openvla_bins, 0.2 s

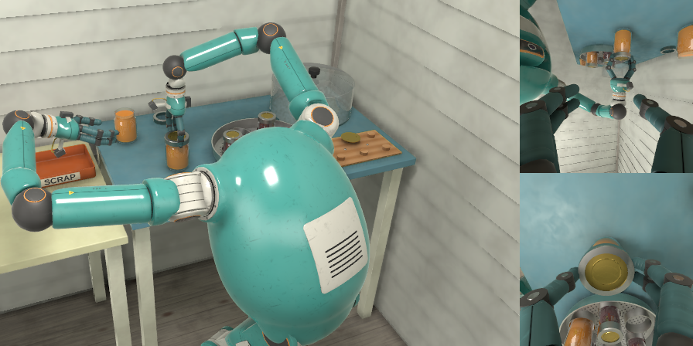R -263 -117 1872, -6 83 55, -35 -54 77, 70, tips 0 -45 145, 12 42 146, -12 43 146. L -424 -119 1611, 72 -1 70, -62 -46 64, 77, tips 0 48 145, 12 -46 146, -12 -47 146. Base. Camera 1058, 5 -83 -55

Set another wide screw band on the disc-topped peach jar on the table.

129 118 120 130 122 124 112 128 128 128 128 128 128 128 128 128 128 128 128 128 128 128 180 128 133 128 128 122 128 128 123 128 128 128 128
